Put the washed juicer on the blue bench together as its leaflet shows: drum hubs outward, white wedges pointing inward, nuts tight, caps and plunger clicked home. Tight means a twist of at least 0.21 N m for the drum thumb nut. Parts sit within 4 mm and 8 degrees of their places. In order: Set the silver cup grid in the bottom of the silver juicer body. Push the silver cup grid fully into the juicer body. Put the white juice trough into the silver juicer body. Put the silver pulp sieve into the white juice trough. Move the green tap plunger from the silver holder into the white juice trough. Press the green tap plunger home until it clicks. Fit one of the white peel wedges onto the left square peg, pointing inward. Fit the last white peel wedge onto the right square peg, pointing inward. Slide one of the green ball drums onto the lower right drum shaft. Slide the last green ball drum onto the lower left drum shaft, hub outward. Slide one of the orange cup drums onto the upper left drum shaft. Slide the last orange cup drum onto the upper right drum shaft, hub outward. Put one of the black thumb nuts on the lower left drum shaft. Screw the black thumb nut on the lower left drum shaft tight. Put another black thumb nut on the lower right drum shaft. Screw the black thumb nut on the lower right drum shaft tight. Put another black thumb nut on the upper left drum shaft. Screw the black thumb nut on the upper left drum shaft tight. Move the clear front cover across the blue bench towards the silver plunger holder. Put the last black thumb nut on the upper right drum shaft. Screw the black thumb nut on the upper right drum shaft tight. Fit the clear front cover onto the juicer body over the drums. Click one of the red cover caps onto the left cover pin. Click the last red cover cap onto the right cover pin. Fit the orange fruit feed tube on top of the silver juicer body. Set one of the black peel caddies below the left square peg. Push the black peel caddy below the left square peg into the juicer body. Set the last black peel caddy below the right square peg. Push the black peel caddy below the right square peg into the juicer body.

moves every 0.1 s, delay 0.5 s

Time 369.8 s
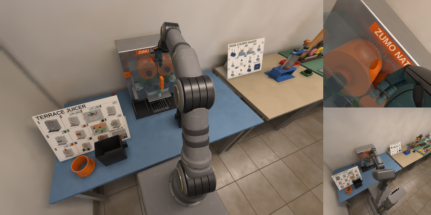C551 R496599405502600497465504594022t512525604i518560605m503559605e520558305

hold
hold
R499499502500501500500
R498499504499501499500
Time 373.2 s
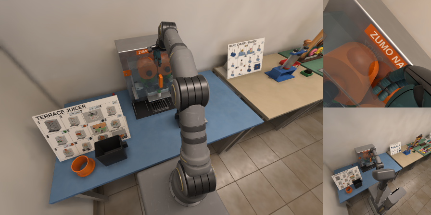C551 R494599409502600499467502594044t513511604i518567605m503567605e518561310

R500489500
R500493500
hold
hold
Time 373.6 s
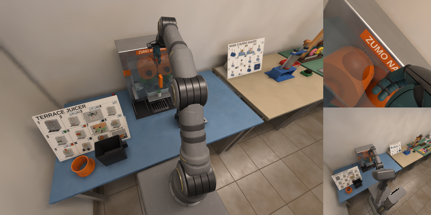C551 R494594410502600499467502594044t513511604i518567605m503567605e518562311

hold
R492486480499502502500t500503500i500497500m500498500
R482474459499504504500t500504500i500498500m500499500
R470467441499506505500t500512499i500493500m500497500
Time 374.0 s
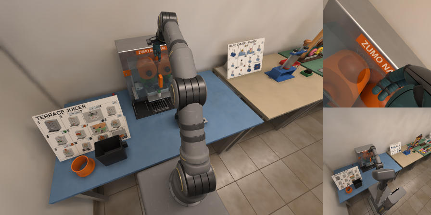C551 R494591410502600499467502594044t513511604i518567605m503567605e518563312

R462470435499506505500t500502500i500499500m500499500
R456477435499507506500t500498500m500499500
R452485436499507506500
R448496438499508507500
R445507441499508507500
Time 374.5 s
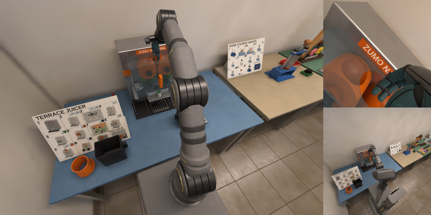C551 R492588405500600498468502595040t513513604i517566605m503566605e518560307

R443521448499508508500
R444533455499509508500
R447547465499509508500
R450557475499508507500
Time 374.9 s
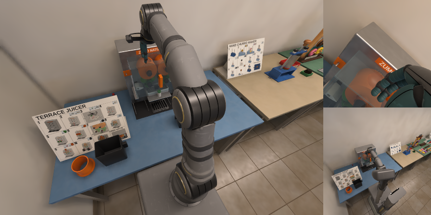C551 R478579384493600498476500597037t513515604i518564605m503565605e519551289

R455566485499507507500
R462568493499506506500
R475551497499504505500
R487528499
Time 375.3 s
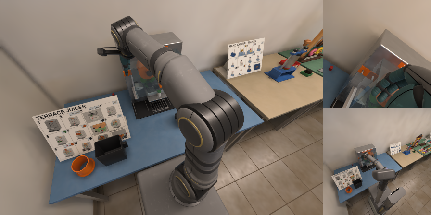C551 R459584366485599499485499599038t513514604i518565605m503565605e520549279

hold
hold
hold
hold
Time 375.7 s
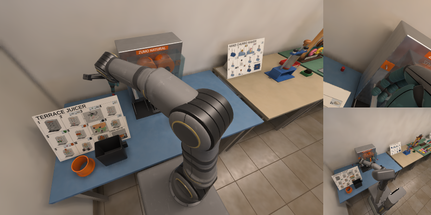C551 R444604359478598500494499600038t513514604i518565605m503565605e516549281

hold
hold
R502500502
hold
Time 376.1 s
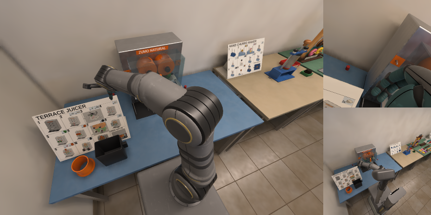C551 R440611359475597499496500600038t513514604i518565605m503565605e514550283

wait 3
B503500500
B511500500
B523500500
B535500500
